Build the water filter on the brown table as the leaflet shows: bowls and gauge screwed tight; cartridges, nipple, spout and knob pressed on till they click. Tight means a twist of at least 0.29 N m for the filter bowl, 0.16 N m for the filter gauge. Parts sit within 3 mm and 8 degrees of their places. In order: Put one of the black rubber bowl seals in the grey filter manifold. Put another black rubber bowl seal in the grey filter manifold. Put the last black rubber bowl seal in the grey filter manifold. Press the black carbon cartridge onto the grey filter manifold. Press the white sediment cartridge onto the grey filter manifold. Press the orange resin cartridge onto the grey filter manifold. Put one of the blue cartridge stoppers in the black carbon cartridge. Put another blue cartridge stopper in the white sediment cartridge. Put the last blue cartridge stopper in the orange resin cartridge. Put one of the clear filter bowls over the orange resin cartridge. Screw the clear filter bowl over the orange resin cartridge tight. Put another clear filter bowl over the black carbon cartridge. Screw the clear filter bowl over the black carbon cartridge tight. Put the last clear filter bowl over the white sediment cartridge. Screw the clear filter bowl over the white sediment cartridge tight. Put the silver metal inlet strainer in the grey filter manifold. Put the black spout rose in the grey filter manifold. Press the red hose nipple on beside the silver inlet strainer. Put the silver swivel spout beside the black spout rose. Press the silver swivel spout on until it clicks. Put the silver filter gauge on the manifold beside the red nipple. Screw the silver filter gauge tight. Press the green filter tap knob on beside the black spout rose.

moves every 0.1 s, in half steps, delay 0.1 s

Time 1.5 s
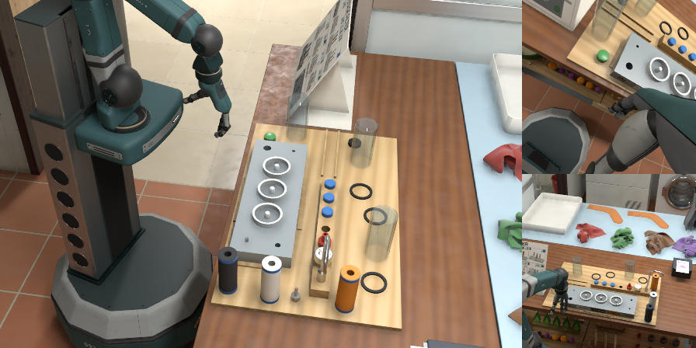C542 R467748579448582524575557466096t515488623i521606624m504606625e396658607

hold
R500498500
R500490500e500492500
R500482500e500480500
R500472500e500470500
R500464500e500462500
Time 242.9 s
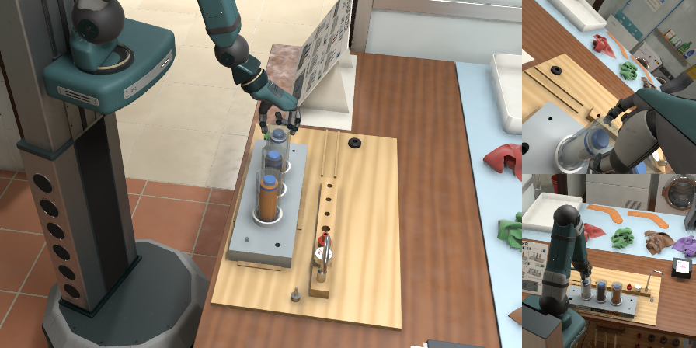C542 R515734547500600500598500478034t513513625i519578626m506544569e454600557

Rt503497500i497502500
Rt501495500i499503500
Rt498496500i502502500
Rt489498500i511501500
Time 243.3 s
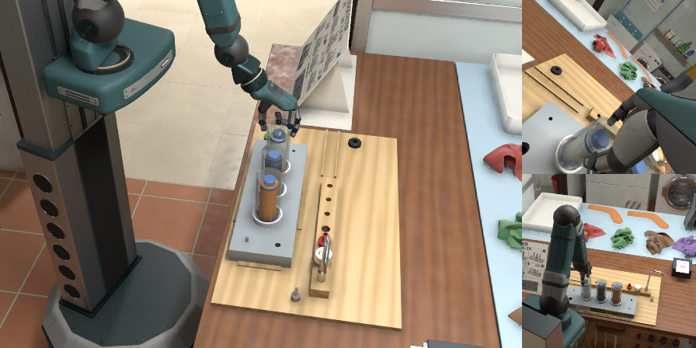C542 R515734547500600500598500478038t519510625i513582626m506544569e454600557

Rt480503500i520497500
Rt477508499i523492500
Rt484510499i516491500
Rt496513500i504488499
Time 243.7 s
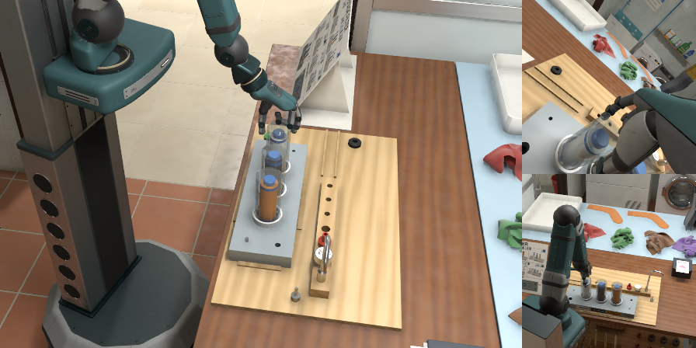C542 R515734547500600500598500478037t500510625i532580626m506544569e454600557

Rt507517501i494484498
Rt511518500i490482496
Rt514513501i490485497
hold
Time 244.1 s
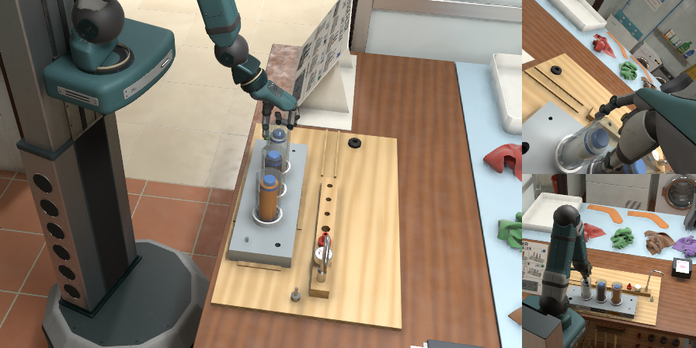C542 R515734547500600500598500478023t495520625i538572625m506544569e454600557

Rt516511500i489486497
Rt516512499i488486496
Rt517513498i487486496
Rt517515497i487485496
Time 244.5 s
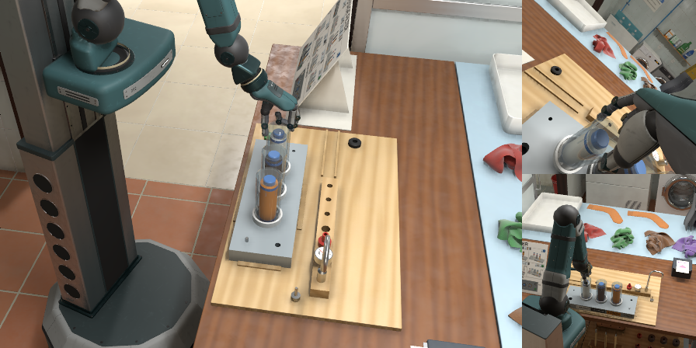C542 R515734547500600500598500478028t501516625i532574626m506544569e454600557

R498500499t516516497i489484496
Rt514518497i491482497
Rt511519497
Rt504499500i496501500
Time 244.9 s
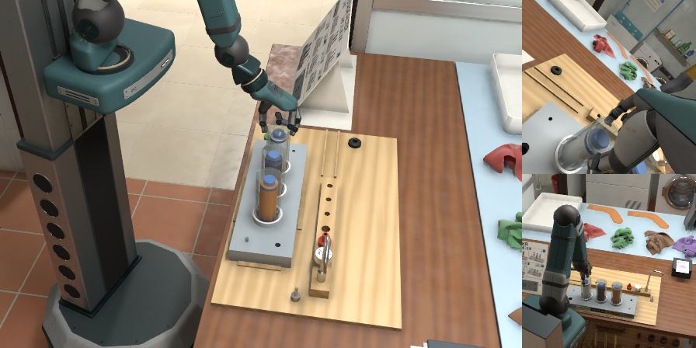C542 R515734547500600500598500478034t515512625i517579626m506544569e454600557

Rt502495500i499503500
Rt499495500i500504500
Rt492497500i507502500
Rt483501500i517498500
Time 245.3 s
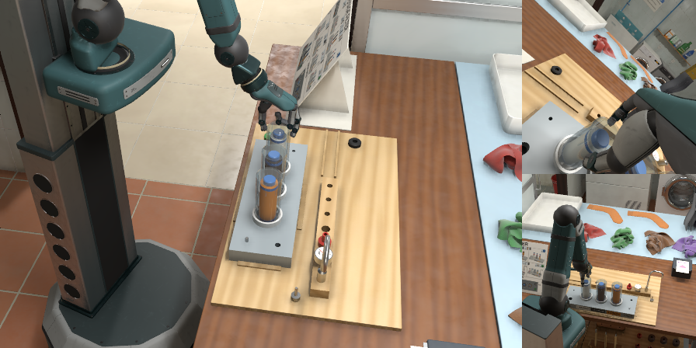C542 R515734547500600500598500478039t519509625i513582626m506544569e454600557

Rt477506500i523494500
Rt480508499i520492500
Rt491511500i509490500
Rt503516500i497485498
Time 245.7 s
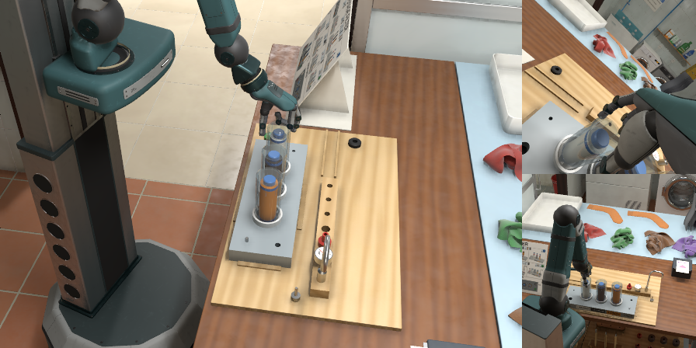C542 R515734547500600500598500478034t496512625i536578626m506544569e454600557

Rt510519501i490482497
Rt514514501
R500500500t514513501i490485497
Rt515512500i490486497
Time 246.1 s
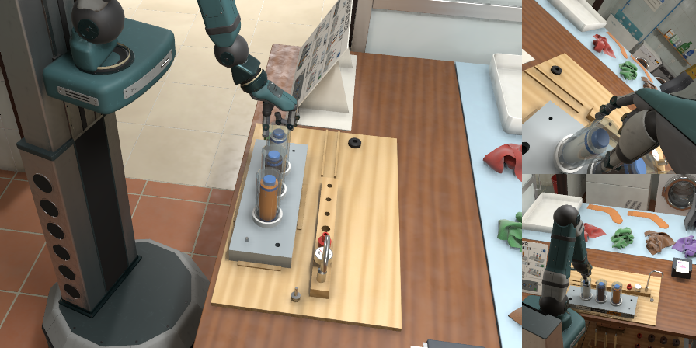C542 R515734547500600500598500478024t495519625i537572626m506544569e454600557

Rt515513499i488486496
Rt516513498i488486496
Rt517514498i488485496
Rt517516497i489484496
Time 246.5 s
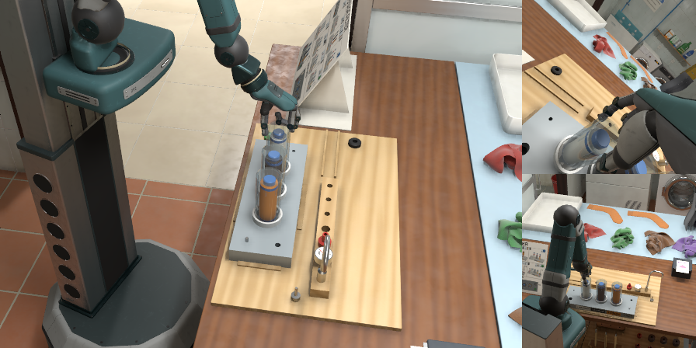C542 R515734547500600500598500478030t503515625i529576626m506544569e454600557

Rt515517497i490483496
Rt513519497
Rt506499500i495500500
Rt503497499i498502500
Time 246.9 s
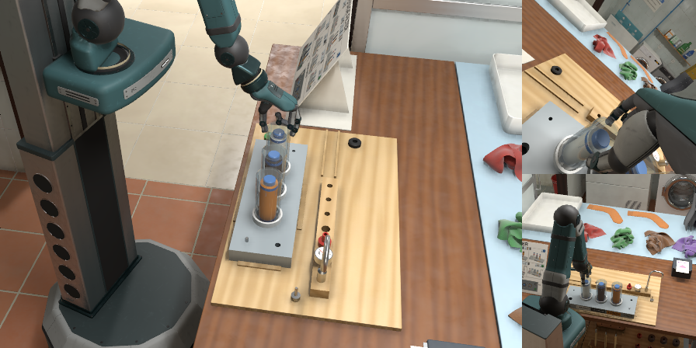C542 R515734547500600500598500478034t517512625i515579625m506544569e454600557

Rt501495499i499504500
R498500499t496496500i504502500
Rt486499500i512500500
Rt478504500i521495500
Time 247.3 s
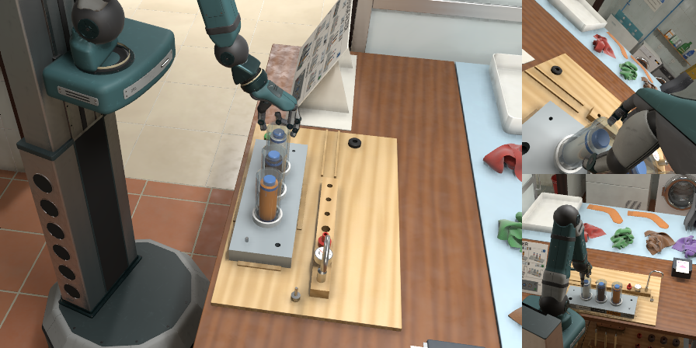C542 R515734547500600500598500478041t519508624i514583625m506544569e454600557

Rt477509499i522492500
Rt486510500i513491500
Rt498514501i501487499
Rt509518501i493483498
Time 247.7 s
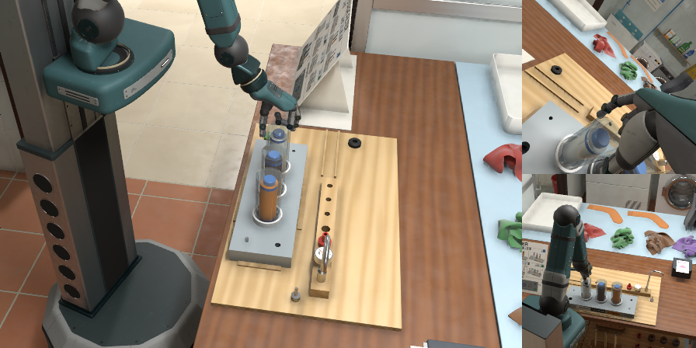C542 R515734547500600500598500478031t494514624i538576626m506544569e454600557

Rt511518500i490482497
Rt514513501i490485497
Rt515511500
Rt516511499i489486496
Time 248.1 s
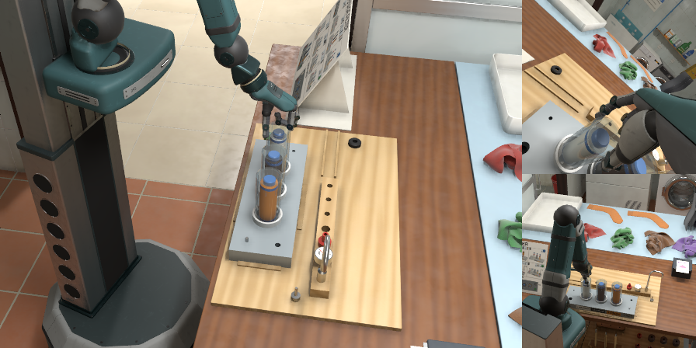C542 R515734547500600500598500478024t495520624i537572626m506544569e454600557

Rt517512499i488486496
Rt517513498i487486496
Rt517515497i488485496
Rt516517497i490483496
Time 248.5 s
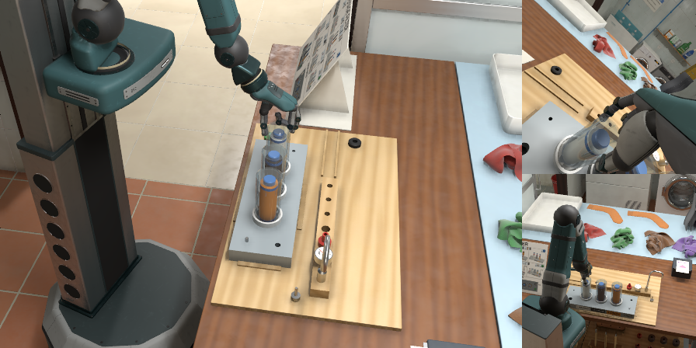C542 R515734547500600500598500478031t504514625i528577626m506544569e454600557

Rt514518497i492482497
Rt511519497
Rt504498500i496501500
Rt502495500i499503500
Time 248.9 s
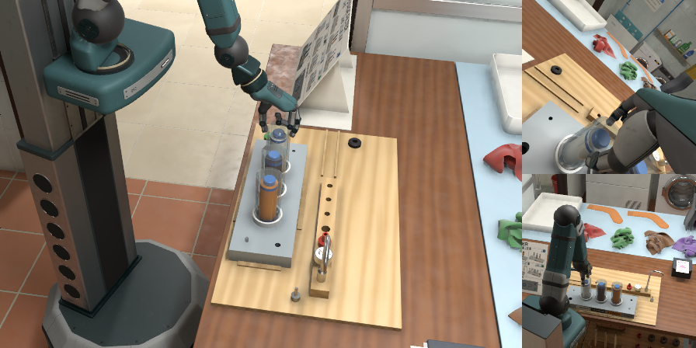C542 R515734547500600500598500478034t518513625i514579625m506544569e454600557

Rt498495500i501503500
Rt490497500i509501500
Rt481501500i519497500
Rt476507500i523493500
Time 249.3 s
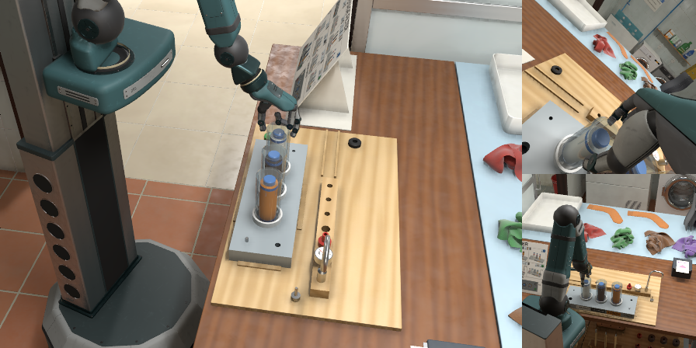C542 R515734547500600500598500478041t517508625i515583625m506544569e454600557

Rt482509499i517491500
Rt494512500i506489500
Rt505516501i496485499
Rt511519500i491482497
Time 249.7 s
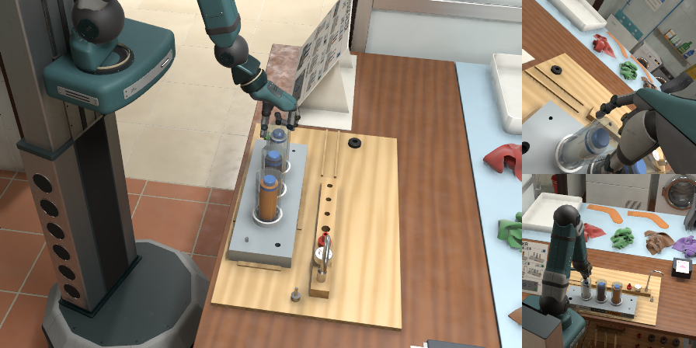C542 R515734547500600500598500478028t493516624i538574626m506544569e454600557

Rt514514501i491484497
Rt514512500i490485496
Rt515511500i489485496
R500500500t516512499i488486496
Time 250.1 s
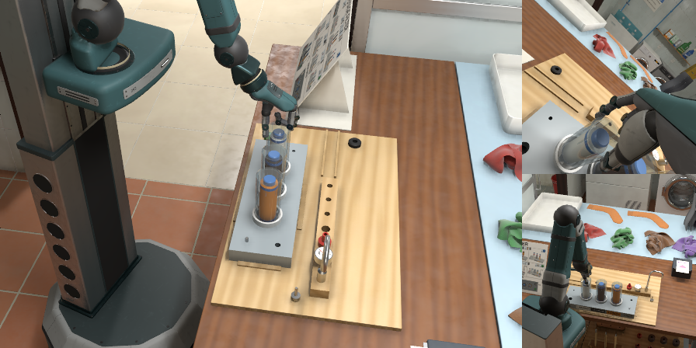C542 R515734547500600500598500478025t497519625i537572626m506544569e454600557

Rt516513498i487486496
Rt517514497i487485496
Rt516516497i488484496
Rt515518497i491482496
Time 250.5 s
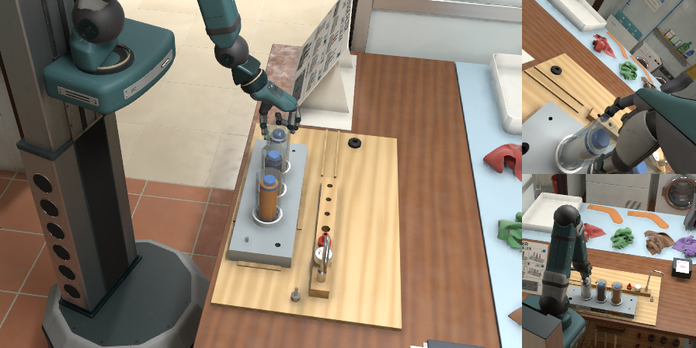C542 R515734547500600500598500478032t507514625i526577626m506544569e454600557

Rt512519497i494481497
Rt505499500i495500500
Rt502496500i498503500
Rt500495500i500503500
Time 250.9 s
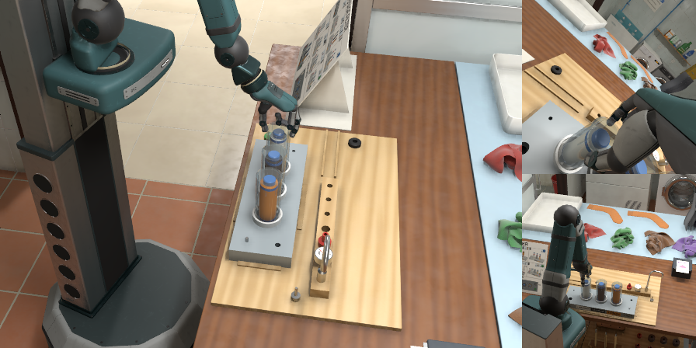C542 R515734547500600500598500478036t519511625i513580625m506544569e454600557

Rt494496500i506502500
Rt485500500i515499500
Rt477505500i522495500
Rt478509499i520492500
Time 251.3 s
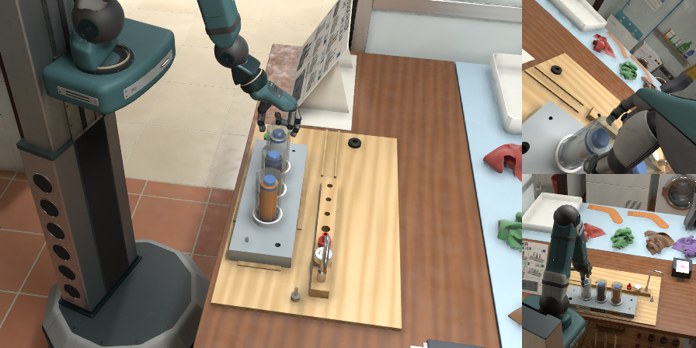C542 R515734547500600500598500478041t513507625i520583626m506544569e454600557

Rt488511500i511490500
Rt501515501i499486499
Rt510518500i492482497
Rt514514501i490484497
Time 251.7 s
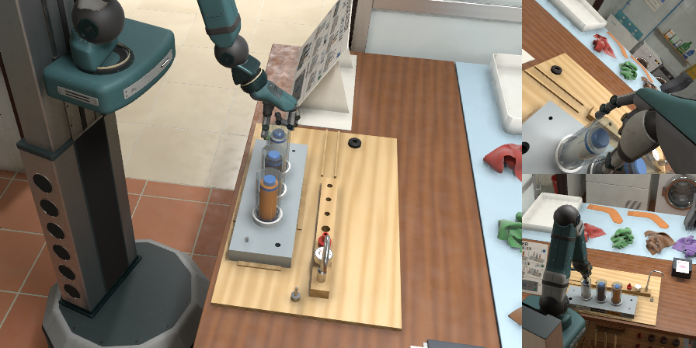C542 R515734547500600500598500478026t493518624i538573626m506544569e454600557

Rt514513501
Rt514512500i489485497
Rt515512499i489486496
Rt517513498i488486496
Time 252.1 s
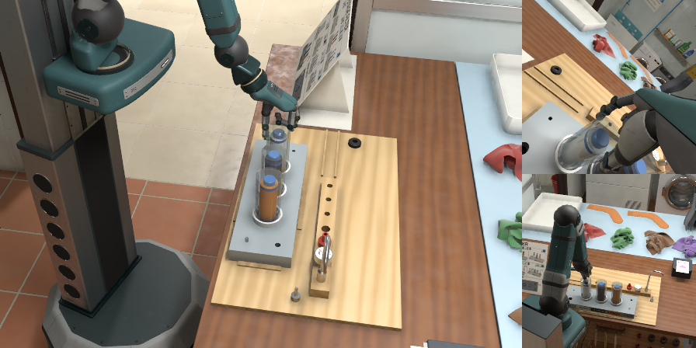C542 R515734547500600500598500478026t498518625i535573626m506544569e454600557

Rt517514498i488485496
Rt517516497i488484496
Rt516517497i490483496
Rt514518497i493482497
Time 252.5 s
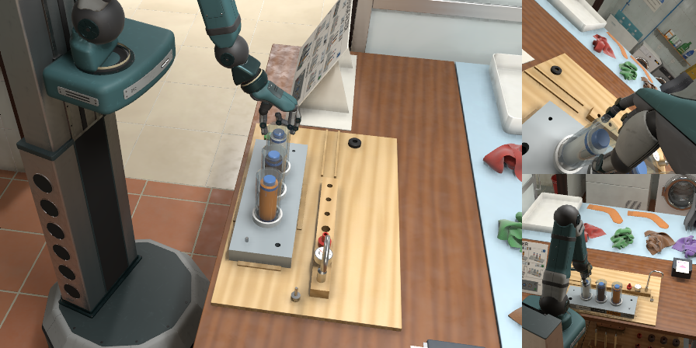C542 R515734547500600500598500478033t509513625i523578626m506544569e454600557

Rt507500500i494499500
Rt503498500i497502500
Rt501495500i498503500
Rt497496500i502502500
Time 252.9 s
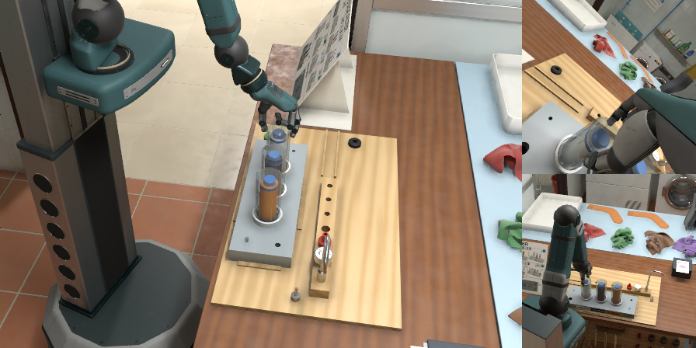C542 R515734547500600500598500478037t519511625i513581626m506544569e454600557

Rt489498500i511500500
Rt480503500i520496500
R500502500t477508499i523492500
Rt484510499i516491500
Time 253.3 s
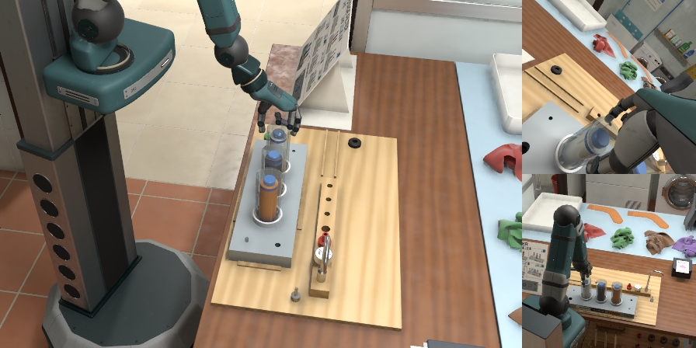C542 R515734547500600500598500478040t509508625i524582626m506544569e454600557

Rt496513500i504488499
Rt507517501i494484498
Rt511518500i490482496
Rt514513501i490485497
